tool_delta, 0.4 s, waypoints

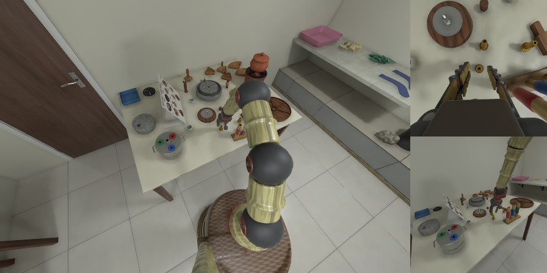R 137 935 714, -3 93 37, 100 0 7, 46. Camera 1826, 0 85 53, 100 0 0

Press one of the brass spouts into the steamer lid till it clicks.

R492502524500500500492
